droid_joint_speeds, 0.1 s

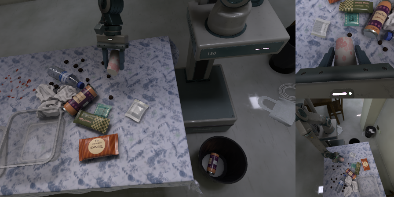R joints 111 37 31 119 -136 -24 -115, 218 -467 867, 57 -13 -81, -22 -97 0, 54. Torso joints 493. Camera 678 -284 1397, -49 -8 -87, 2 99 -11

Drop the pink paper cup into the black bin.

[0.01, -0.01, 0.00, 0.01, 0.00, 0.00, 0.00, 0.27, 0.000]
